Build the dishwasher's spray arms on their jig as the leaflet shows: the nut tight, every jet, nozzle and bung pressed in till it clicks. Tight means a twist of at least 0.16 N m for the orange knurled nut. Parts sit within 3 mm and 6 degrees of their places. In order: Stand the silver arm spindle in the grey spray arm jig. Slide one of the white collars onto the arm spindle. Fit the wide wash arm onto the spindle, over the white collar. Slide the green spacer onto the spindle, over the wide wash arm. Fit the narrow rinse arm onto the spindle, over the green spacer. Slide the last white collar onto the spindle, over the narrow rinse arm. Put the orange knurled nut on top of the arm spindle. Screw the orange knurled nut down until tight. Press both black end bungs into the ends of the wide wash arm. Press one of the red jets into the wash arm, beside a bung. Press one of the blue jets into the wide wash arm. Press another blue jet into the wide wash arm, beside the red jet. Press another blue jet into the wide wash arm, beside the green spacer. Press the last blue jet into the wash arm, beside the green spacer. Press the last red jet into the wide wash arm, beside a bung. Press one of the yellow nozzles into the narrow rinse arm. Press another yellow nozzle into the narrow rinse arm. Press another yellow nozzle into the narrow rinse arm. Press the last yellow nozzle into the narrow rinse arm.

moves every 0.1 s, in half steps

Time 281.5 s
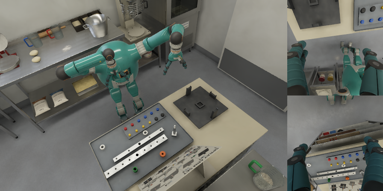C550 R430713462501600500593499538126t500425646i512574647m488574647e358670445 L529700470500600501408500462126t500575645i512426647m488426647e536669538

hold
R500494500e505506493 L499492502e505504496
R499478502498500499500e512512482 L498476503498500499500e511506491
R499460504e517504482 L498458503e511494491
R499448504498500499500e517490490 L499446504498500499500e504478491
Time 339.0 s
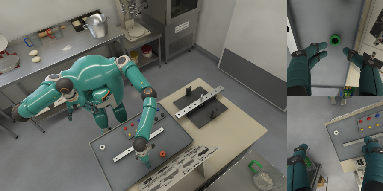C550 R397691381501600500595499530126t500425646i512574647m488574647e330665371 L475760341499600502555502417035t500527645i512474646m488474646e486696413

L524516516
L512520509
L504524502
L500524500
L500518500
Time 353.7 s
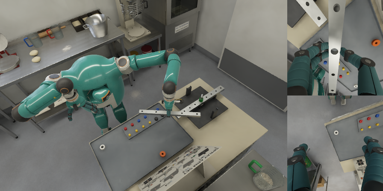C550 R397691381501600500595499530126t500425646i512574647m488574647e330665371 L517731407500600501485501401019t500517643i512481646m488481646e524678480

L585498557501536497500
L585498557501536497500
L586500558502536499500
L586500558500536500500
L586500558500536500500
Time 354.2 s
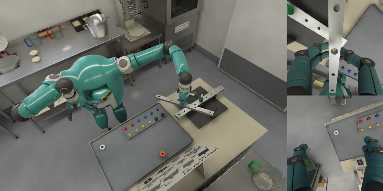C550 R397691381501600500595499530126t500425646i512574647m488574647e330665371 L540731423501600501452501412019t500517643i512481646m488481646e522673494

L588498557501534497500
L585498557501534497500
L585500557501536497500
L585500557501536497500
L581498554502534499500
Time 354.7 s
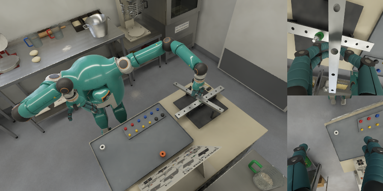C550 R397691381501600500595499530126t500425646i512574647m488574647e330665371 L564731439502600501426502432019t500517643i512481646m488481646e521671499

L563502544502528499500
L543506530502520499500
L523504515501510497500
hold
hold
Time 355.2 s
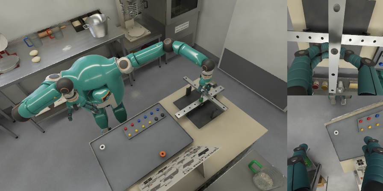C550 R397691381501600500595499530126t500425646i512574647m488574647e330665371 L575732446502600501417503445019t500517643i512481646m488481646e521672498

L498498501500500500500
hold
L500500500
L498508497503500501500
L495520496504500500500
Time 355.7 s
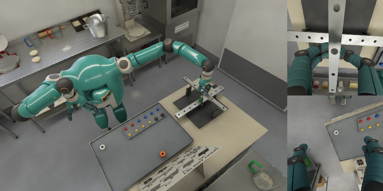C550 R397691381501600500595499530126t500425646i512574647m488574647e330665371 L574733445502600502417503445019t500517643i512481646m488481646e521673498

L495530496
L497536499
L500538500501500502500
L500534500
L500520500
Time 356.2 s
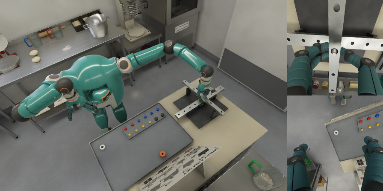C550 R398691381501600500595499530126t500425646i512574647m488574647e330665371 L574743445502600504417503445019t500517643i512481646m488481646e522675497

hold
hold
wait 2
L500506500
L500512500
L499516498
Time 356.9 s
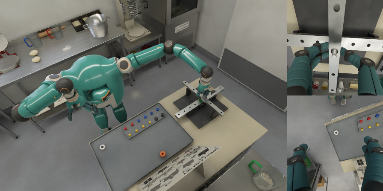C550 R397691381501600500595499530126t500425646i512574647m488574647e330665371 L574744445502600504417503445019t500517643i512481646m488481646e522675497

L500514500
L498508501
hold
hold
hold
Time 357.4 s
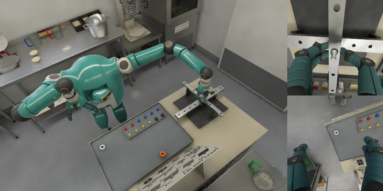C550 R397691381501600500595499530126t500425646i512574647m488574647e330665371 L574746445502600504417504445019t500517643i512481646m488481646e522676497

R478494494e475488505 Lt500485494i500513495m500513495
R453490488e444478512 L500500500t500500501i500501500m500501500
R428504480e413476522 Lt500501500i500499500m500499500
R410526474e390482530 L500494500t500502500i500497500m500497500
R405536473e386486540 L500470500t500503499i500497500m500497500
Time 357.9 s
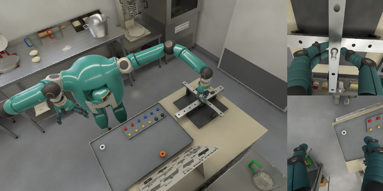C550 R380694376501600500595499530126t500425646i512574647m488574647e312661375 L574745445502600504417503445025t500520644i512478646m488478646e522676497

R403538474e395504539 L496440498t500508500i500493500m500493500
R403536474501500502500e406518537 L478426490t500509500
R403538474 L453434479t500507501
R403538474 L427462467t500504501
R402538477 L408492459m500499500
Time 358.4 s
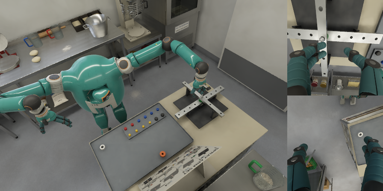C550 R354704369501600500595499530126t500425646i512574647m488574647e286665387 L561731440502600504417504445041t500529645i512472646m488472646e520671500

R402536479 L402508456498500501500
R402536484 L402512456i500499500
R401536487 L403516458
R405536489 L402518456
R428534492 L403516455
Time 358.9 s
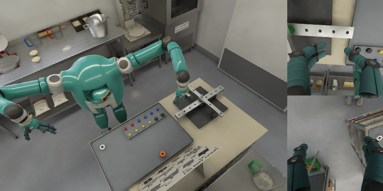C550 R327714365500600500596500530126t500425646i512574647m488574647e267669405 L534734428503600503417504445041t500530645i512471646m488471646e520670500

R455532494 L404516457499500503500
R479518496 L403516458e511516463
R495506499 L403516458
R500500500 L402514456
L403516458
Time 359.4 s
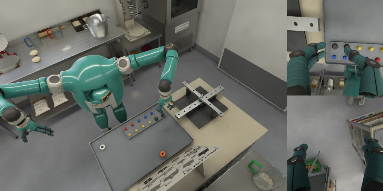C550 R323718364500600500595500530126t500425646i512574647m488574647e264669410 L508739416502600503417504445041t500530645i512471646m488471646e524676488

L403516458
L403516458498500501500
L402516456
L403516458e489528411
L403516458e482524406
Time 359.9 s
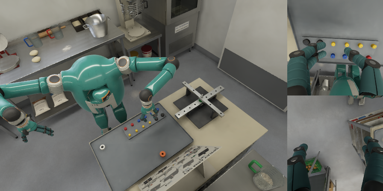C550 R323717364500600500595500530126t500425646i512574647m488574647e264669410 L481743404502600502417503445041t500530645i512471646m488471646e523685466

L403516458e474526406
L403520458e466530404
L402514456e458524406
L403516458
L403516458
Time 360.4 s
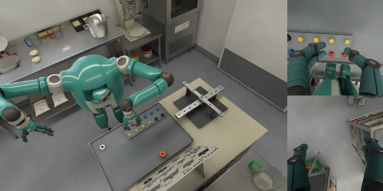C550 R323718364500600500595500530126t500425646i512574647m488574647e264669410 L454748392502600502417503445041t500530645i512471646m488471646e513692439

L403516458498500501500
L403516458
L403516458
L403514458
L403516458
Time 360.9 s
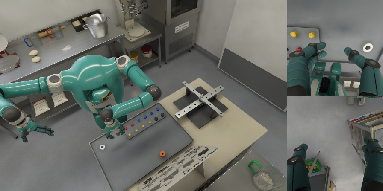C550 R323718364500600500595500530126t500425646i512574647m488574647e264669410 L427752380502600502417503444042t500530645i512471646m488471646e493697418

L403516458
L404516459
L409516461
L432524471497500502500
L459530482
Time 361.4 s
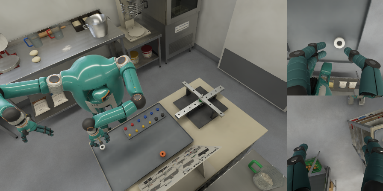C550 R323718364500600500595500530126t500425646i512574647m488574647e264669410 L405758370502600501417502445042t500530645i512471646m488471646e470700406

L483520491
L496506498
hold
hold
L498514497
L496528493
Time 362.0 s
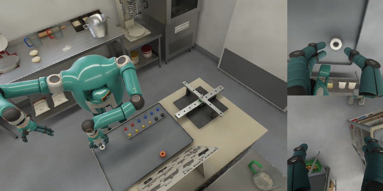C550 R323718364500600500595500530126t500425646i512574647m488574647e264669410 L403761369501600501417501444042t500530645i512471646m488471646e467702405

L497532495
L499528498
L500524500
L500518500
L500510500
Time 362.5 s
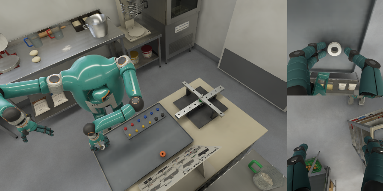C550 R323718364500600500595500530126t500425646i512574647m488574647e264669410 L403768368501600501417501444042t500530645i512471646m488471646e466706406

hold
hold
Lt500496500i500504500m500504500
hold
hold
Lt500496500i500504500m500504500
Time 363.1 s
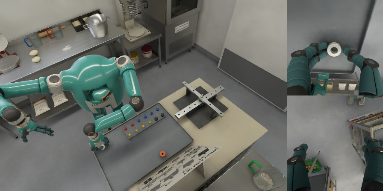C550 R323718364500600500595500530126t500425646i512574647m488574647e264669410 L403768368501600500417501445035t500527645i512474646m488475646e466706406

Lt500496500i500504500m500504500
Lt500496500i500504500
Li500501500m500501500
Lt500489497i500507498m500508498
Lt500482493i500513496m500514496
Lt500480492i500515495m500516495
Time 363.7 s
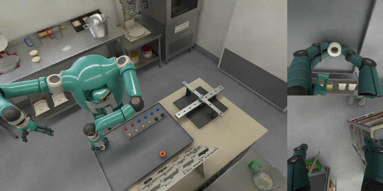C550 R323718364500600500595500530126t500425646i512574647m488574647e264669410 L403768369501600500417501444024t500521644i512479646m488479646e466706406

Lt500482493i500515495
Lt500484494i500514496m500514496
Lt500485495i500513496m500513496
Lt500486495i500512496m500512496
Lt500487496i500511497m500511497
L500484500t500488496i500510497m500510497
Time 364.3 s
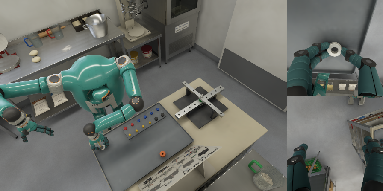C550 R323718364500600500595500530126t500425646i512574647m488574647e264669410 L403768369501600501417501444023t500521645i512480646m488480646e466706406

L502456499t500489496
L520438507t500489496i500509497m500509497
L551440523t500490497i500508498m500508498
L576456534
L589472540
